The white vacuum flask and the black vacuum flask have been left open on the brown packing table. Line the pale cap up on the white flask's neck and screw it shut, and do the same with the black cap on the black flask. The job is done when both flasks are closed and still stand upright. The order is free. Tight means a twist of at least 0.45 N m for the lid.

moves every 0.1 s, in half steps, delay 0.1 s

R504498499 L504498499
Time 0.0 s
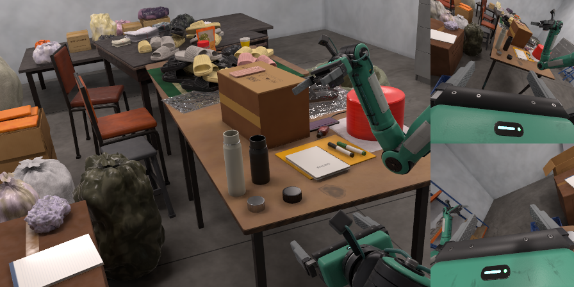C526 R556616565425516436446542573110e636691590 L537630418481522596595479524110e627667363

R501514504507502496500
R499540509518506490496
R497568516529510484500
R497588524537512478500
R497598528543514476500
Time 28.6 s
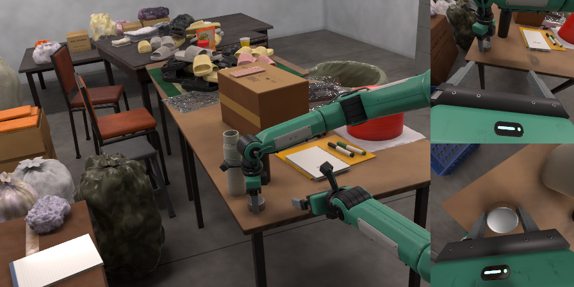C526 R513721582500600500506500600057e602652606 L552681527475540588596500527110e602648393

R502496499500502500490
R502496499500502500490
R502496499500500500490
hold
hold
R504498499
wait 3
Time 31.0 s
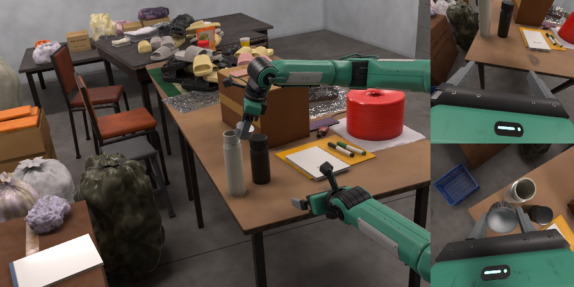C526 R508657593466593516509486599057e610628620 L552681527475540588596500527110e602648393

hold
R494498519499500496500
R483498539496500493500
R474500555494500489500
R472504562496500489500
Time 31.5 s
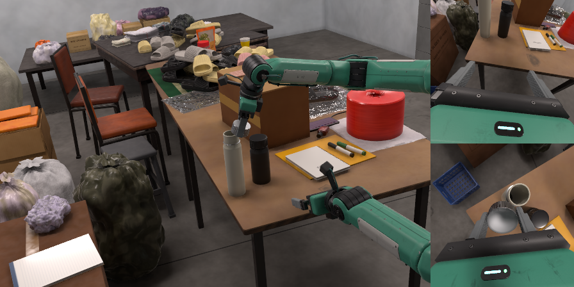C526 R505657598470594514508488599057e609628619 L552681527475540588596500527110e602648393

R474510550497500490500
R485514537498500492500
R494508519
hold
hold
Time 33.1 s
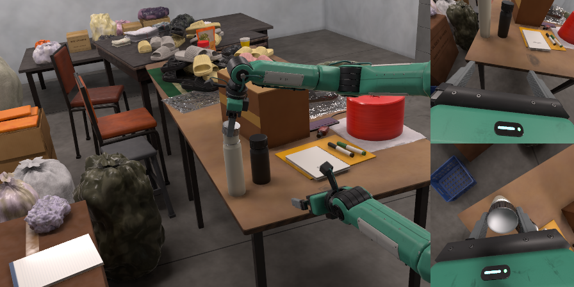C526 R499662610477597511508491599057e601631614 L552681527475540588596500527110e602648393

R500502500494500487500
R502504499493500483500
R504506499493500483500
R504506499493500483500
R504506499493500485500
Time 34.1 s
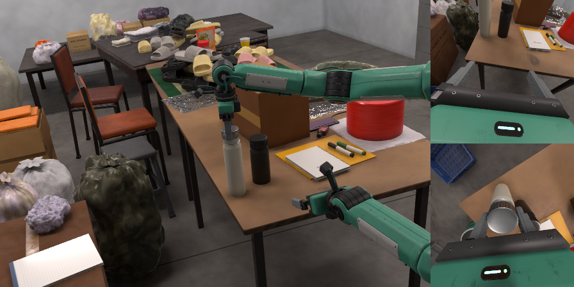C526 R498667610500600500507500600057e590632604 L552681527475540588596500527110e602648393

R502506499
R501506497
R503506497
hold
hold
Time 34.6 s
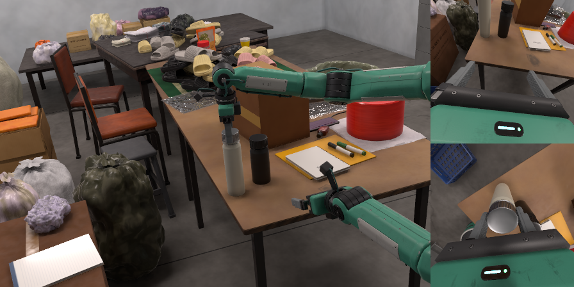C526 R499669610500600500507500600057e590632604 L552680527475540588596500527110e602648393

hold
R502508499500506500500
R502512499500516500500
R502512499500536500500
R502512499500558500500
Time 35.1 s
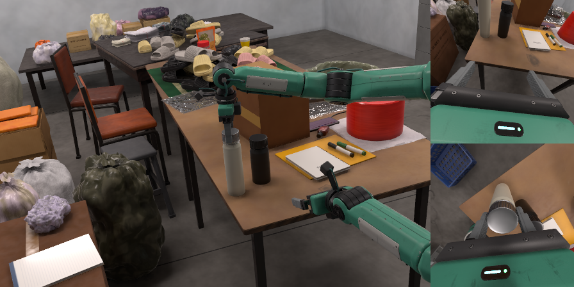C526 R499669610500600500516500599057e590633604 L552680527475540588596500527110e602648393

R502514499500580500500
R504512499500592500500
R504512501500596500500
R504514501500598500500
R506512498500600500500e497520490
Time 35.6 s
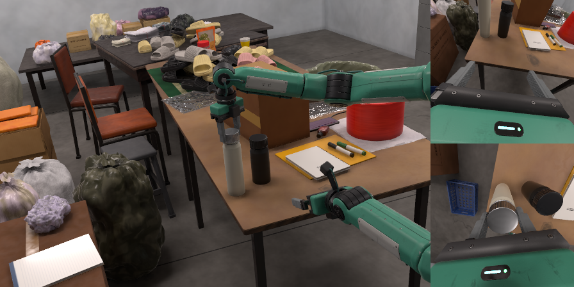C526 R499669610500600500581500558057e590634603 L552680527475540588596500527110e602648393

R506512498501598502500e499522492
R506512498500598500500
R504512499500598500500
R505512496500598500500
R505512496500598500500
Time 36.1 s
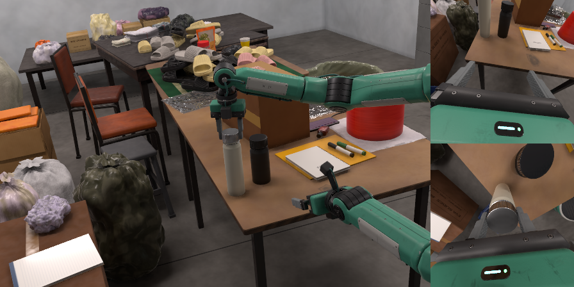C526 R500669610500600500595500470057e589637602 L552680527475540588596500527110e602648393

R505512496500598500500
R503512497500594500500
R503512497500580500500e496520487
R503512497500562500500e498518488
R503512497500536500500e499512492
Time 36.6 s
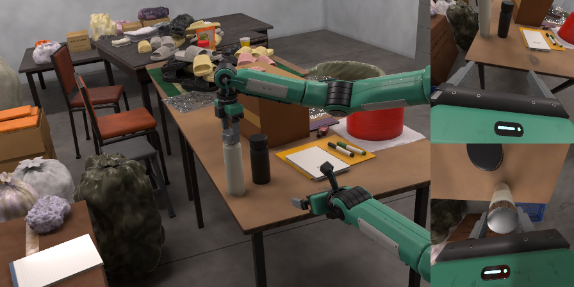C526 R500669610500600500543500410057e589640600 L552680527475540588596500527110e602648393

Re498508494
hold
hold
R502476499500484500500 L503498501
R503442497500464500500 L501500504
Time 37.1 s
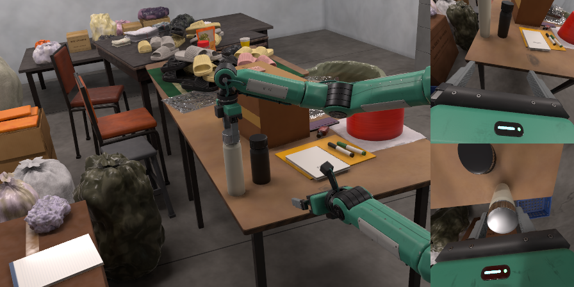C526 R500669610500600500535500406057e589641600 L552680527475540588596500527110e602649393

R513422489501438502500e499456517 L502498506
R524428477503416501500e515446533 L504496505503500501500
R532454471502406499500e526448540 L505498509
R536480467499402498500 L502502512503500501500
R535494465497400499500 L499502515504500501500
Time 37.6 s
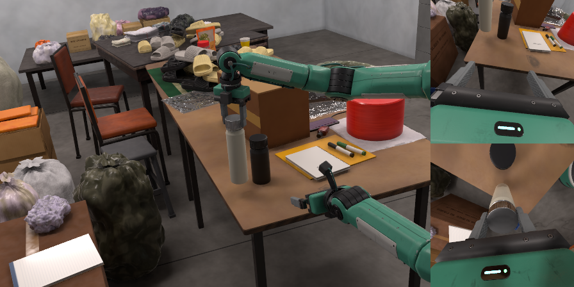C526 R505655605500600501588501452057e592630607 L551681530475539589596500527110e602649395

R536496461497398499500 L497502518504500501500
R538496460499398498500 L498500520505500503500
R538496462500400500500 L500500521505498503500
R540496460500400500500 L499502521505498503500
R540494460500400500500 L499502523505500503500
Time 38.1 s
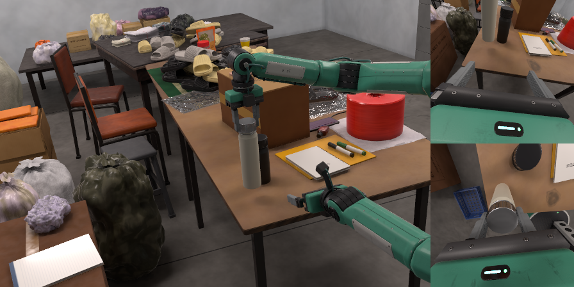C526 R514655595500600500589500545057e600628614 L550682535474535590596500528110e602652400

R540496460499400498500 L499502521504500501500
R541496459499400498500 L499502523504500501500
R543496457499398498500 L497502522507500502500
R544494454498398501500 L499502523507500502500
R545494452498400501500 L499502523505500503500
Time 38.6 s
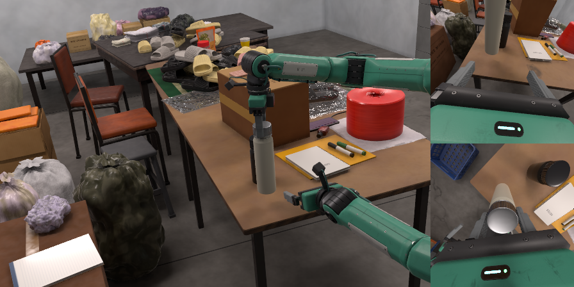C526 R524655584500600500514500599057e606625619 L548683542474529592596500527110e603656407

R548496453499400498500 L497502522505498503500
R547496451499400498500 L499502521505500503500
R547496449500400500500 L498502520504500501500
R546496447500400500500 L500500519504500501500
R543496444499400498500 L500500519505500503500
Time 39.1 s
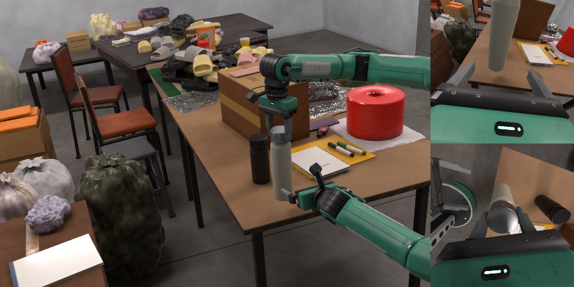C526 R537655571499600500427499568057e611623622 L547684549474525593596500527110e607663415

R537494440499400498500 L499502515
R532494435500400500500 L500500513503498501500
R525496435500404500500 L499498511504498501500
R522496438499412498500 L501498510
R517496448499430498500 L502498506
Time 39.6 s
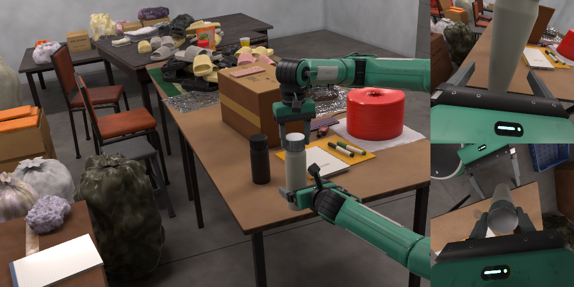C526 R545655554500600500402500481057e607626619 L546685553473521594596500528110e610668421

R513496462500450500500 L503498501501500502500
R508496480500472500500 L502498499
R506496492
hold
R502496499
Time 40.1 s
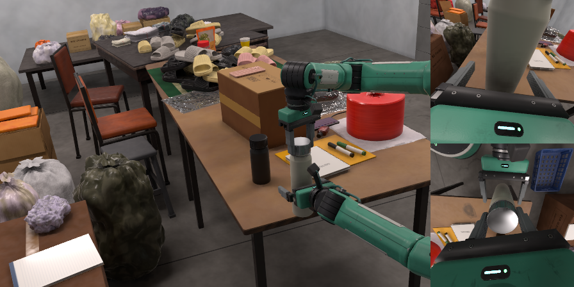C526 R547655548500600500413500451057e603629616 L546685553473521594596500528110e611669423

L504496499500500500468
L502496508
L502496514
L503498510
hold
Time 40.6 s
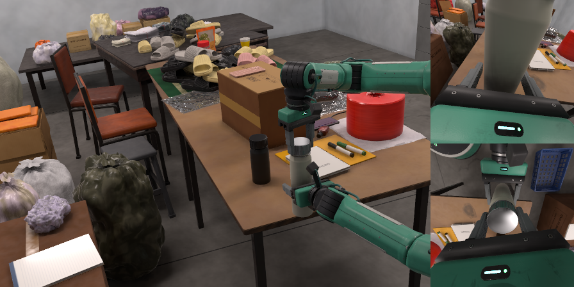C526 R547655548500600500413500451057e603629616 L545685556473521594596500528078e611668425

hold
L503496497500500500483
hold
hold
hold
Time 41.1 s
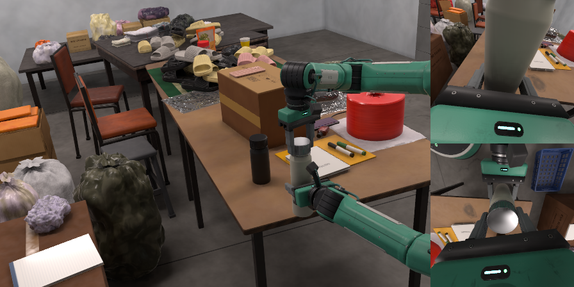C526 R547655548501600500413501451057e603629616 L545685555473521594596500528062e611668425

R503496497501500502500 L504496499500500500490
L504496499500500500490
L504496499501500502490
R502496499
hold
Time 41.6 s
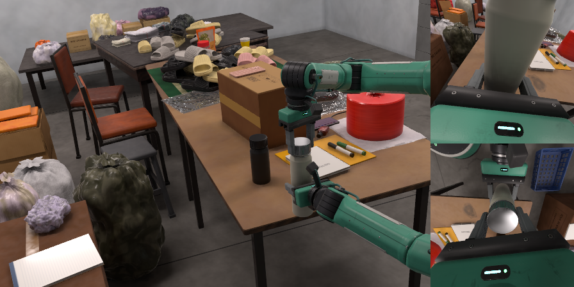C526 R547655548500600501413500451057e603629616 L545685555473521594596500528061e611668425

hold
hold
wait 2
R501496497499526503500e501482504 L504496499
R501496497499552503500
R499494498498570501500
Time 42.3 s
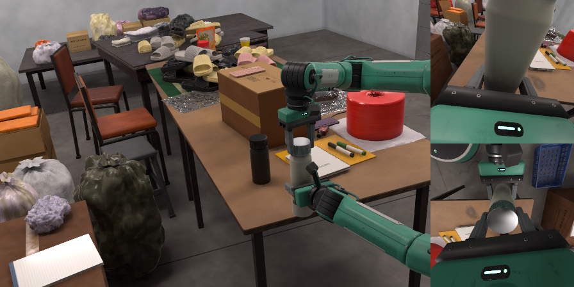C526 R547655548500600500407500463057e603627616 L545686556473521594596500527061e611668425

R499496498498582501500
R499496498499586503500
R499496498501586502500
R499496498499588503500
R499496498499588503500
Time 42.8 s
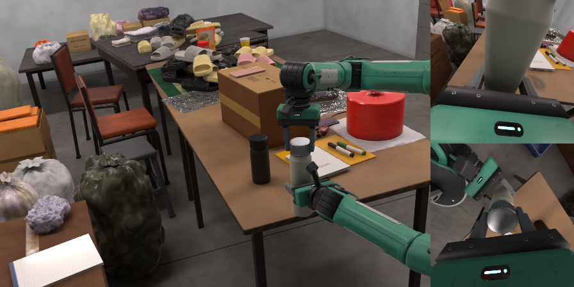C526 R546655548500600500408500539057e603627616 L545685556473521594596500527061e611668425

R500496500499586503500
R500496500499586503500
R500496500499586503500
R502496499499582503500
R502496499499570503500
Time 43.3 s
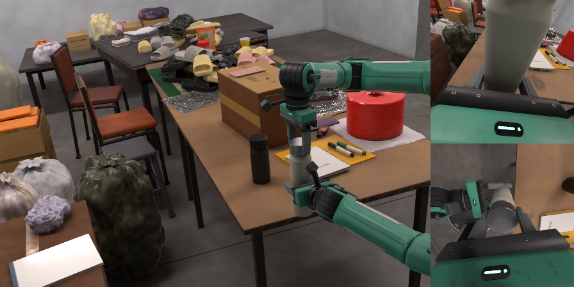C526 R546655548500600500465500594057e603628616 L545685556474521594596500527061e611668425

R500496500501558502500
R500496500501538502500 L501498497501498502490
R500496500501522502500e501492502 L503498497501498502490
L501496497501496502490
hold
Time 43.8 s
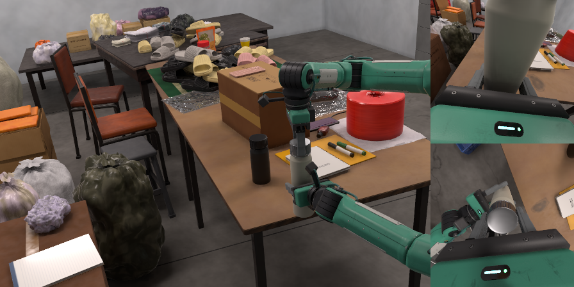C526 R546655548501600499501501600057e603627616 L546685556475521594597499526059e612669426

hold
hold
hold
L504496499500500500500
hold
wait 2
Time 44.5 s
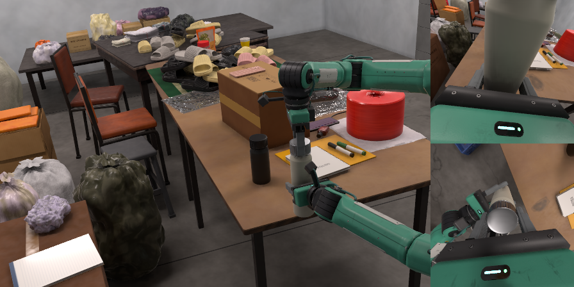C526 R546655549501600499502501600057e603627616 L546685556476521595597499524060e612669426

L501496497501498502540
L501496497501498502540
L504498499500498500540
L503498497500498500523
hold
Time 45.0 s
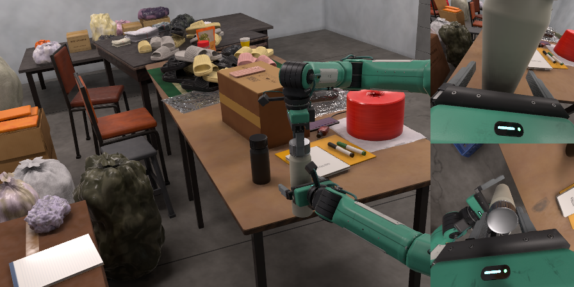C526 R546655549499600499503501600057e604627616 L546685556476521595597499525110e612669426

hold
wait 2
R497496524500506500500 L506496479501496502500
R489496550500514500500 L512496458499496503500
R480494569502518499500 L517488442494498500500
R470496581502522499500 L519478435489500497500
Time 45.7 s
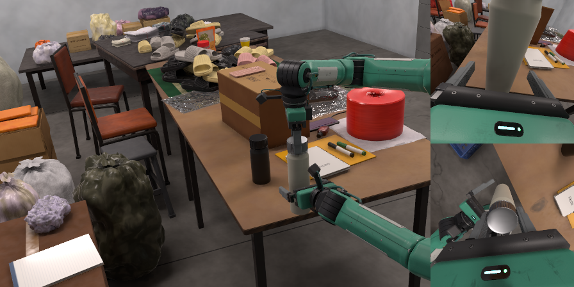C526 R544655554500600499508501600057e607625619 L547685551473521594596500527110e610668420

R456496586500526500500 L519466437481500494500e457420426
R446496587501526502500 L521458443474500492500e466426442
R435494586503528501500 L520450445468500492500e471426455
R427494585503532501500 L518444444465500490500e471416463
R422494582501534502500 L516444446465500490500
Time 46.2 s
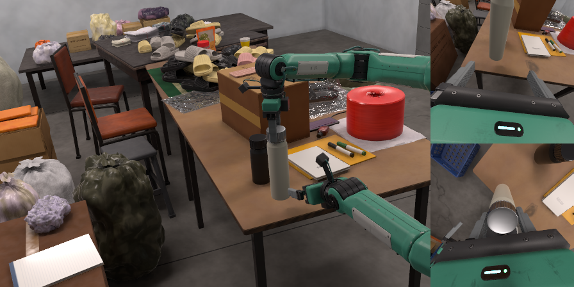C526 R531655578500600500532500595057e610622621 L551677535474541587596500528110e600649400

R420496583501536502500 L516448451465502490500
R422494584503538501500 L514456460472502490500
R423494582503540501500 L511464469479500494500
R430510571503540501500 L509478482487500498500
R443530558503536501500
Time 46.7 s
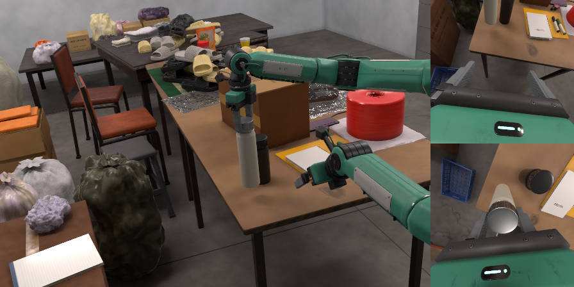C526 R509655601500600499562500578057e598625613 L555665523479565573596500528110e596628394

R466544536503524501500
R487552513501512502500
R500544500501506502500
R503528497
R503512495500502500500
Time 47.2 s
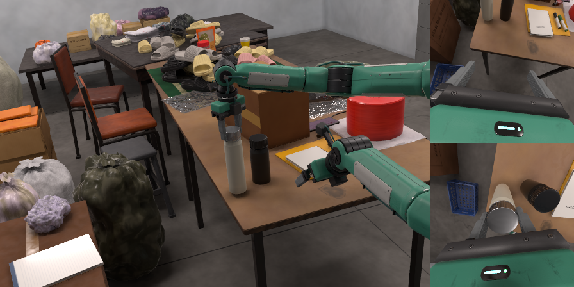C526 R500668610500600500577500564057e592629607 L555664523479567571596500528110e595626394

hold
hold
hold
hold
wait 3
R503500497500500500525
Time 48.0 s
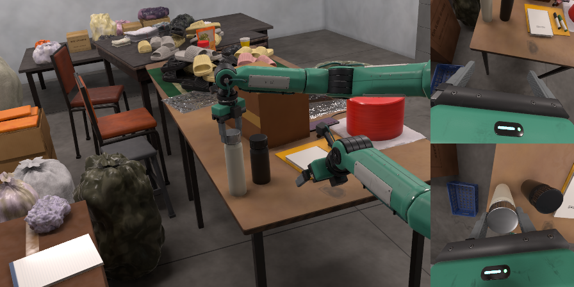C526 R500670610500600500578500563057e592629607 L555664523479567571596500528110e595627394

L502498499
hold
R504496499
hold
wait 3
R502470499
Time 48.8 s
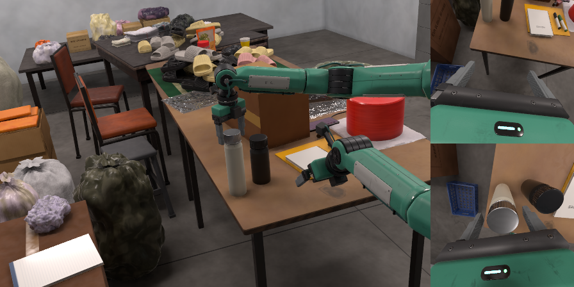C526 R500670610500600500578500563082e592629607 L555664523479567571596501528110e595627394

R504440499501500502504
R511418494503500510500
R520412489509500520507
R530424488515500533500
R537442484519500540507
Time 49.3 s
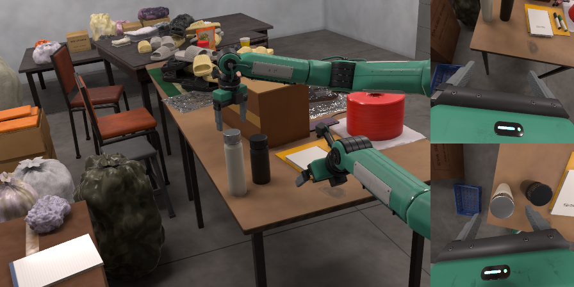C526 R502655609492600503577504563093e596625611 L555664523479567571596500528110e595627394

R540452481521500544500
R539454479521500544507
R539456479520500542500
R536460482517500539503
R531468486512498532500
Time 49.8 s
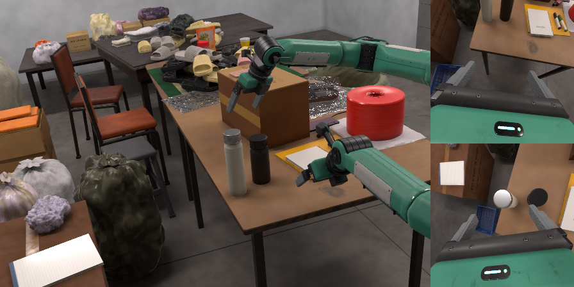C526 R511641605454586523572521565107e621614627 L555664523479567571596500528110e595627394

R523476488509498522500
R512484492506500511500
hold
L501498497
hold
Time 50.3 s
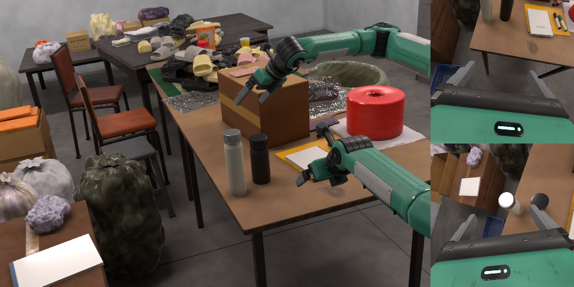C526 R516635602440574529568528568110e630606630 L555664523479567571596500528110e595627394

hold
hold
R504498499
R504498499
L502498499
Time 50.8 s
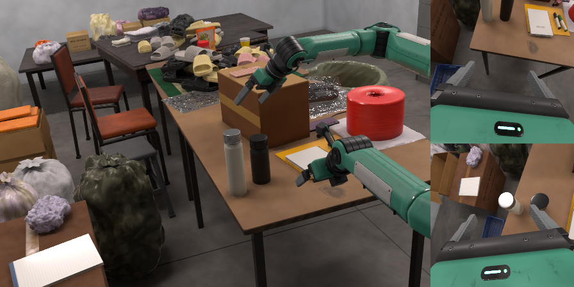C526 R516635602440575529568528568110e630605630 L555664523479567571596501528110e595627394

hold
hold
hold
hold
hold
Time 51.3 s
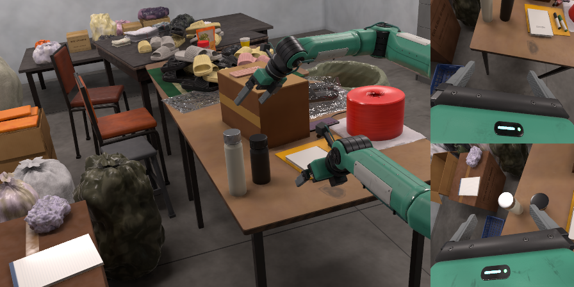C526 R516635602440575529568528568110e631605630 L555664523479567571596501528110e595627394

done
